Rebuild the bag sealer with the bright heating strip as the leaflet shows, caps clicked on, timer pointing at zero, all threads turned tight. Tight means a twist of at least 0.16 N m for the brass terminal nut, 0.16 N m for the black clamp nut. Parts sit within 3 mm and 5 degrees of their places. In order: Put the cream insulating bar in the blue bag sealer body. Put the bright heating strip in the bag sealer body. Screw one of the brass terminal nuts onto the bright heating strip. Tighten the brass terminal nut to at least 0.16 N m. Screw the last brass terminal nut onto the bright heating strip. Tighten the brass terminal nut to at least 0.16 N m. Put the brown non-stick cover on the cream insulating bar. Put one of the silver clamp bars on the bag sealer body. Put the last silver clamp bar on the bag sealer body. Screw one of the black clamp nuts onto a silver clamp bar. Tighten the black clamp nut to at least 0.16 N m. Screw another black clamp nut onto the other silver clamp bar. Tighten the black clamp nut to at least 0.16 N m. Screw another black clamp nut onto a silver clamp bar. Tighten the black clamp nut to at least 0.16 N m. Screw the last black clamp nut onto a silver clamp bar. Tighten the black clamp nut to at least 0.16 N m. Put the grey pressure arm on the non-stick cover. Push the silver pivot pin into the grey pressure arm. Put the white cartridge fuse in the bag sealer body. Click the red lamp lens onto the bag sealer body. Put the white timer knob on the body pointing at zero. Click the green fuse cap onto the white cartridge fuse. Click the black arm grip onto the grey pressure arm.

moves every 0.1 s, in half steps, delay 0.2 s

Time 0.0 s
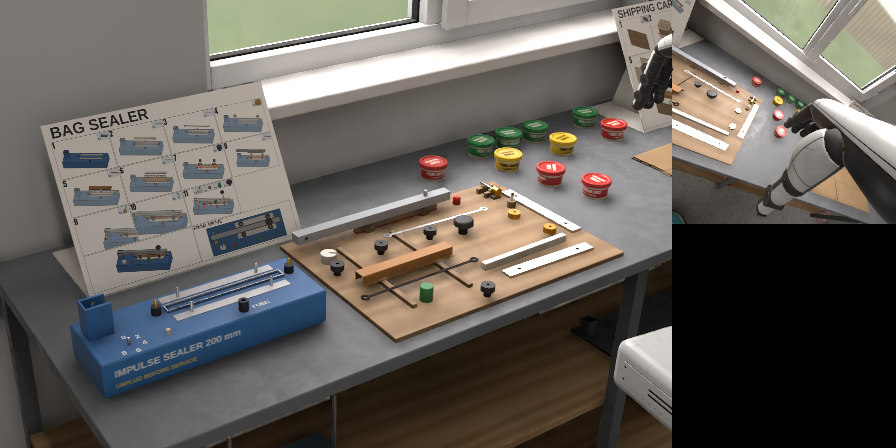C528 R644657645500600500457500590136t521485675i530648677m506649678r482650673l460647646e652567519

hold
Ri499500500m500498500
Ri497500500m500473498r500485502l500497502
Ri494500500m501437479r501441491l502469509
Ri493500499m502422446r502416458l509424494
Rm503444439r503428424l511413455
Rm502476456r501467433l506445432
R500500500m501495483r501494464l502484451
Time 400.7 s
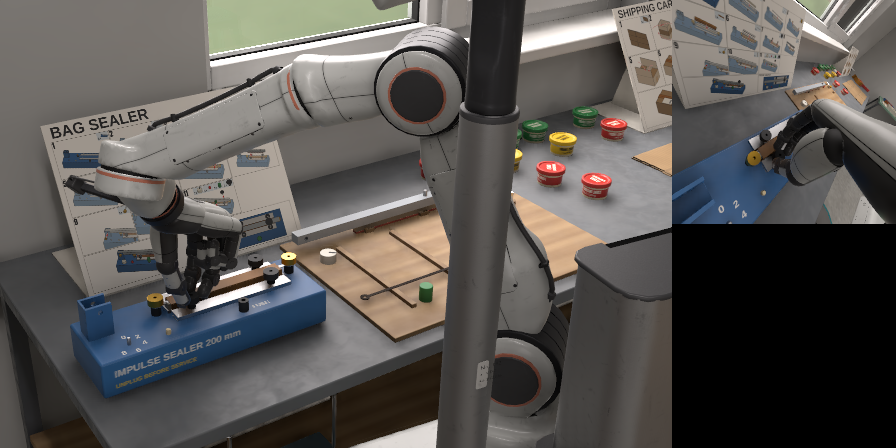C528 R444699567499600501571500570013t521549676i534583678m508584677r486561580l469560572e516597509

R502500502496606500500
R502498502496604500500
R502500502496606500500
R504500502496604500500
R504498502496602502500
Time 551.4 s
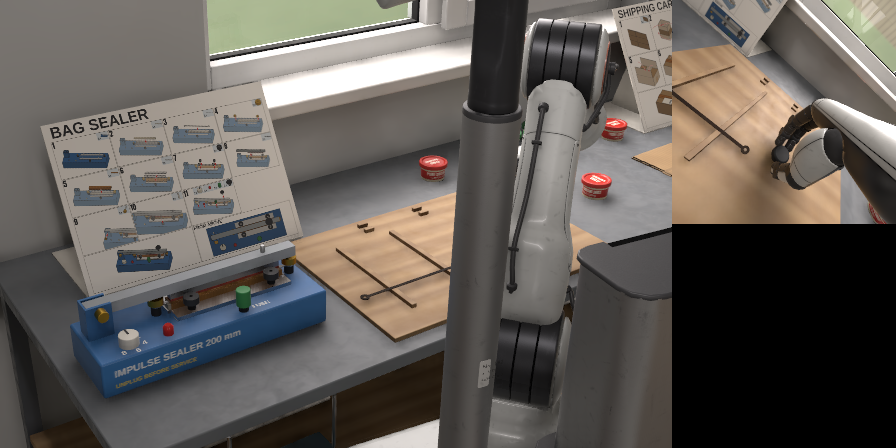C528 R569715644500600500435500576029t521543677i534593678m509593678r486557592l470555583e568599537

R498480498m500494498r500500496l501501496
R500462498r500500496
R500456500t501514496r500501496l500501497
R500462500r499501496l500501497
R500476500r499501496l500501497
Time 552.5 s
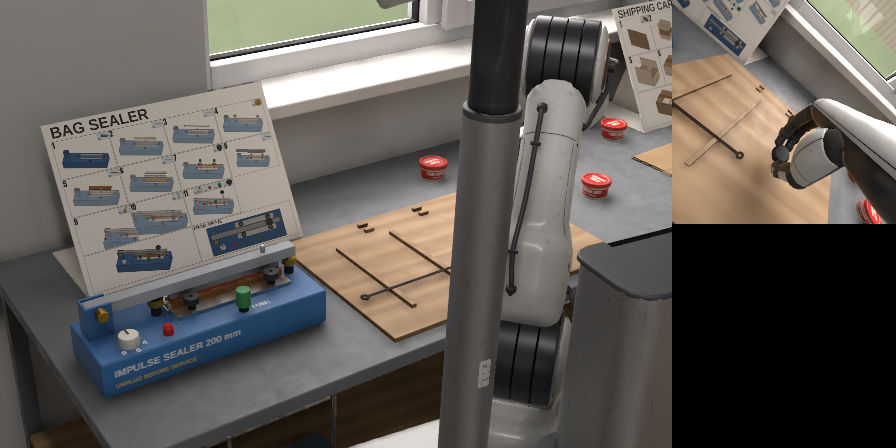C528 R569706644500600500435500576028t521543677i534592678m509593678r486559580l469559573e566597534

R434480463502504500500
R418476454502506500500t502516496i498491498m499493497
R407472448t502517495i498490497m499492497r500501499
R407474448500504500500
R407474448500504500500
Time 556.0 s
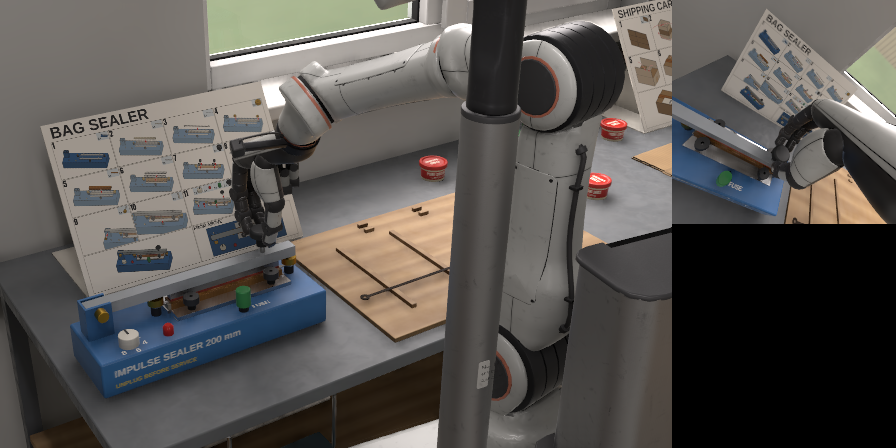C528 R470686591500600500450500587028t521543676i534592678m508592677r486561579l469560572e557588493

R502500500
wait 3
Rt501517496
R504498500
hold
hold
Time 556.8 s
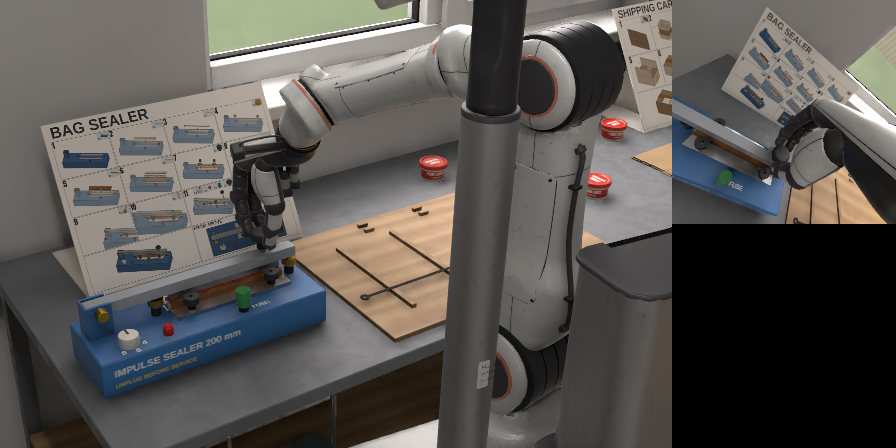C528 R470687591500600500450500587028t520543677i534592678m508592677r486561579l469560572e557588493

R502500500
hold
hold
R502506500
R502510500
R502508500
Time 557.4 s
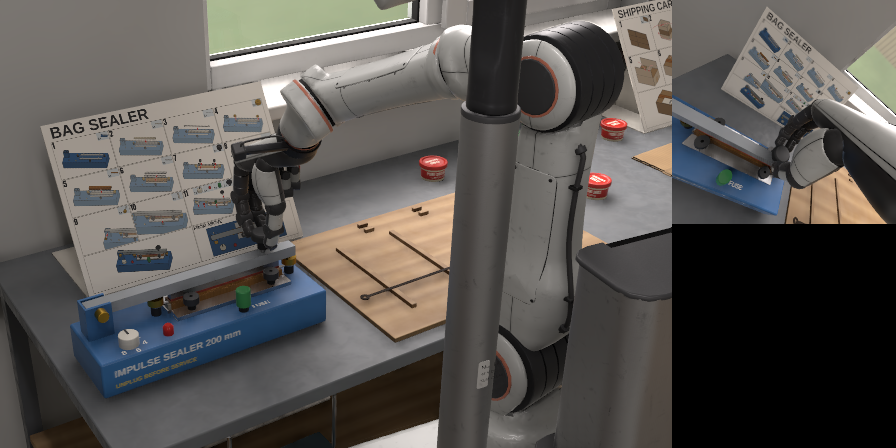C528 R470688591500600500450500587028t520543677i534592678m508592677r486561579l469560572e557588493

R502502500
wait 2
R502506500t502526492i498487497m500488496l501499501
R502514500t503530490i498485496m500486495
R502518500t503531489i498484495m500486494
R502524500
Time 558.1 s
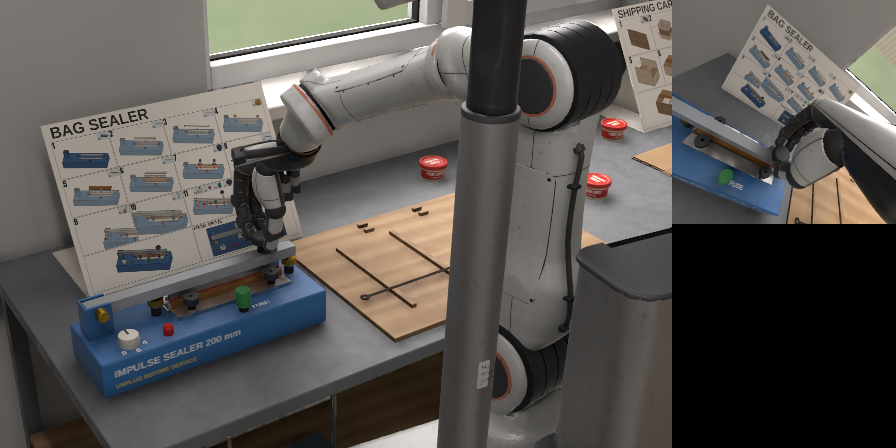C528 R470688592499600501450499587027t520543677i534591678m509592677r486561579l469559572e556588494

hold
Rt504532489m499487495
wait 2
R504516500
R504510500
R504504500
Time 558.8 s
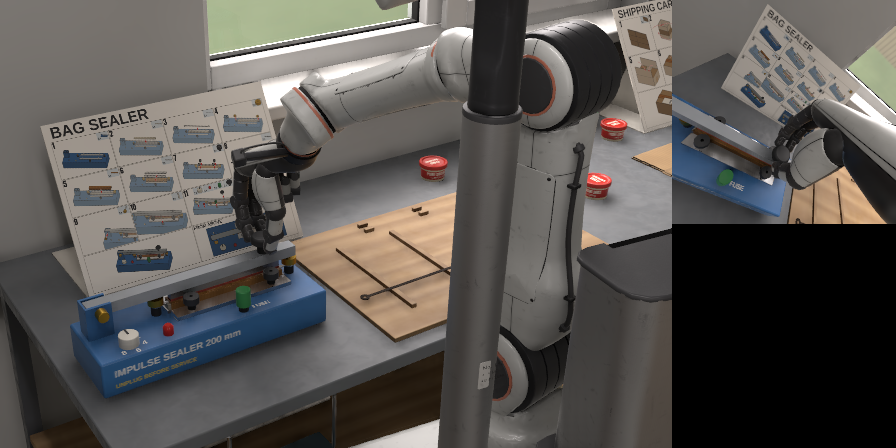C528 R470689592499600501450499587027t520543676i534591678m508591677r486561579l469559572e556588494

R502498500
R502492500
R502488500
R502488500t504529491i497486496m500488496l500501500
Rt503527491i497487496m500489496
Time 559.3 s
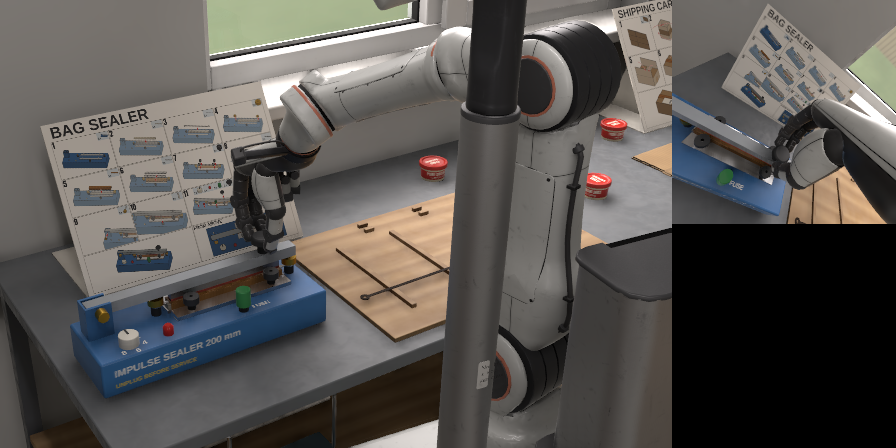C528 R470688592500600500450500587027t520543676i534591678m508592677r486561579l469559572e557588494

Rt503523493i498489497m500491497
Rt503526492i498487496m500489496
R502498500t504530490i498485496m500487495
R502504500t504532489i497484495
R502508500t503524493i498488497m499490496
R502506500t501508498i499496499m500496499
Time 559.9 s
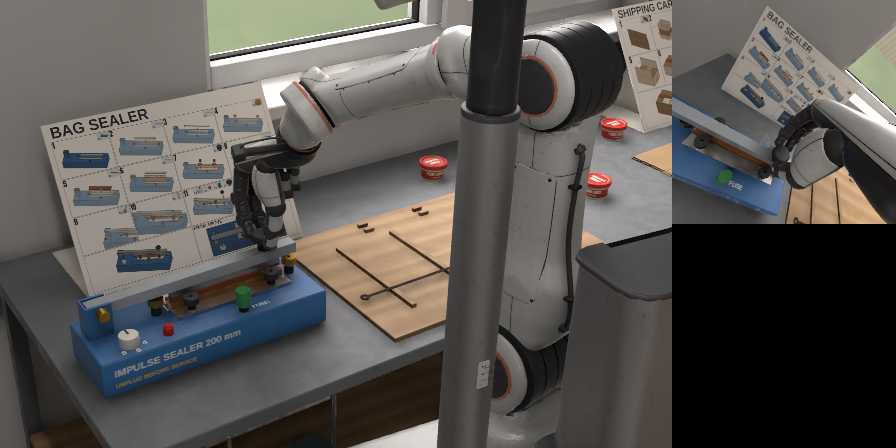C528 R470688592500600500450500587027t520543676i534591678m509592677r486561579l468560572e557588494

R502502500t500499500i500501500m500501500
Rt500499500i500501500
Rt500499500i500502500m500502500
Rt500498500i500502500m500502500
Rt500493500i500506500m500506500r500499502l500499502
Rt501492500i500506500m500507500l501497506
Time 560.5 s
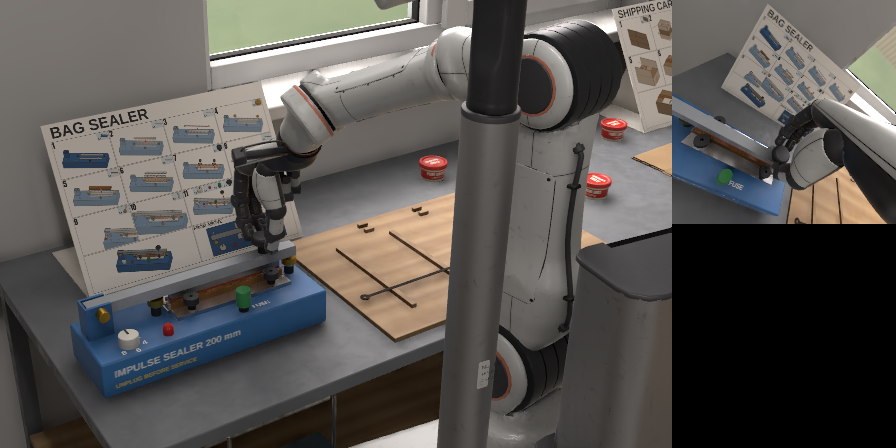C528 R470689592500600500450500587034t520540677i534594678m509595678r486561579l468560572e556588494

Rt501495500i500504500m500504500r500497509l501498505
Rm500500501r500498506l501498507
Ri499499500m500498500r500496506l500500504
Rr500498505l501500502
Rl501500502
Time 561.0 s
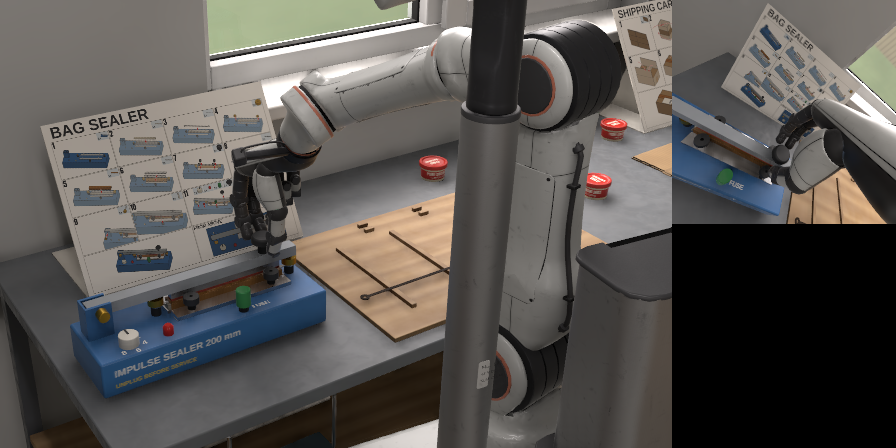C528 R470689592500600500450500587044t521534677i534599678m509599678r486557587l469557580e556588494

Rr500500503l501500502
Rr500501502l500500502
R502494500r500501502l500499502
R504476500r500501502
R510456498t500498500i500503500m500503500l501499501
R534440496t500492500i500509500m500508500l501499501
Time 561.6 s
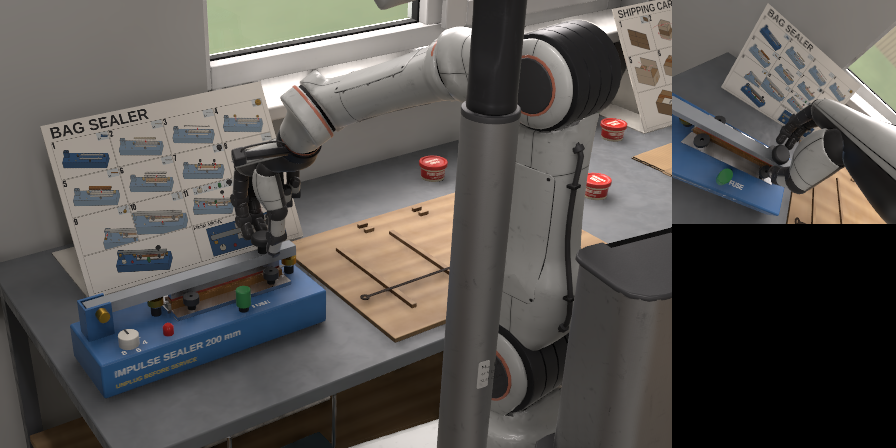C528 R470687592500600500450500587044t521534677i533598678m509599678r486557593l469556584e557588493

R562434495t500487500i500513500m500513500
R584438494
R592448494
R592454494
R586458494
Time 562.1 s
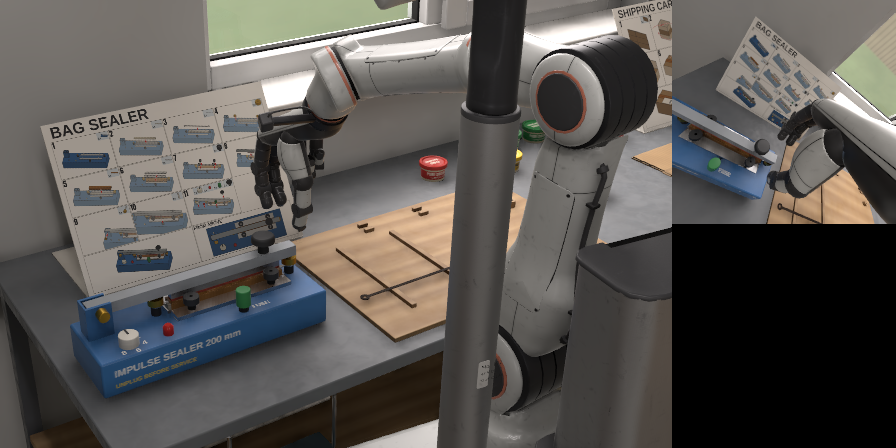C528 R484673590499600501450499587068t521522677i533611678m509611678r486557594l470555585e566590479

R566466495
R546476498
R524490501
hold
hold
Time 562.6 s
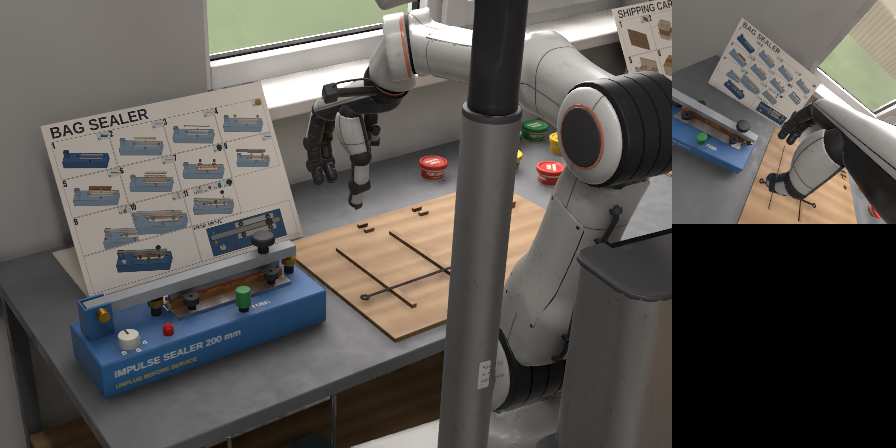C528 R502664589498600501450499587070t521521677i533612678m509612678r486557594l470555585e567593469

hold
hold
hold
hold
hold
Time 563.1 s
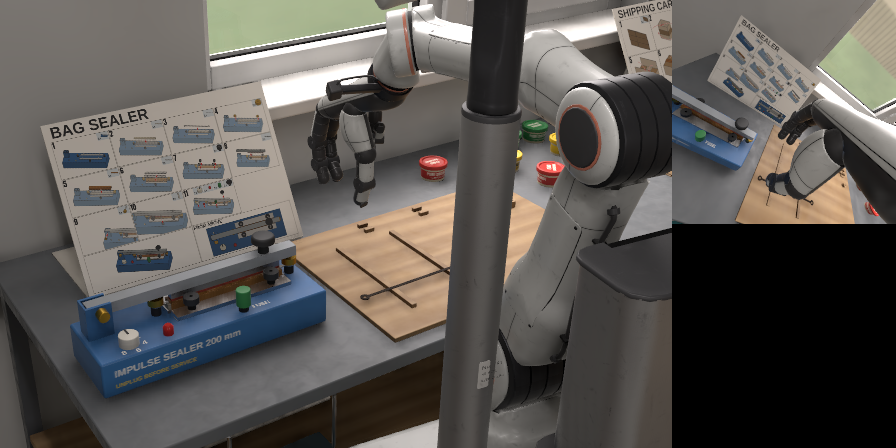C528 R502664589499600500450500587070t521521677i533612678m509612678r486557594l470555585e567593469

hold
hold
hold
hold
hold
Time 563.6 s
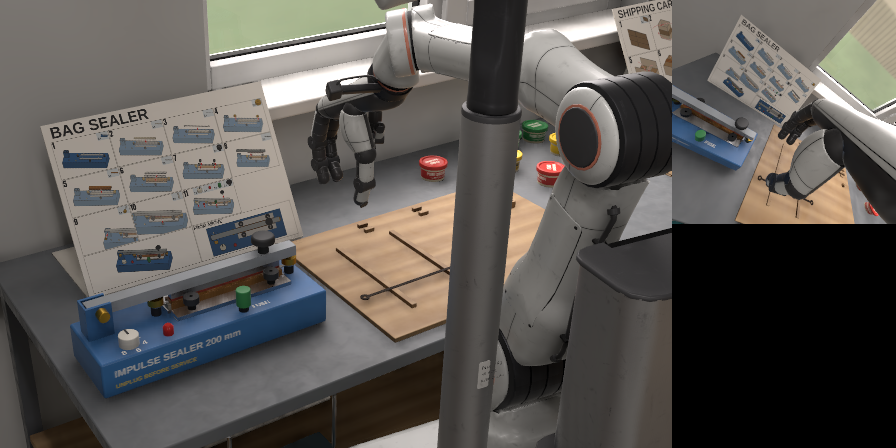C528 R502664589499600500450500587070t521521677i533612678m509612678r486557594l470555585e567593469

hold
hold
hold
hold
hold
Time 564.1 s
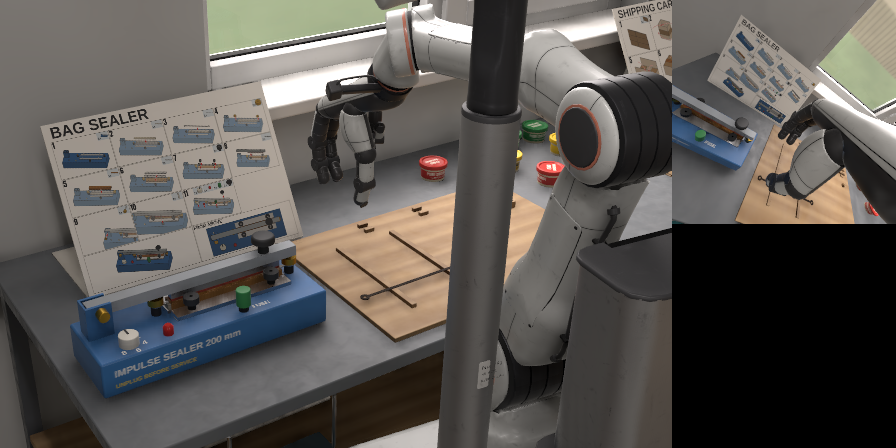C528 R502664589499600500450500587070t521521677i533612678m509612678r486557594l470555585e567593469

done
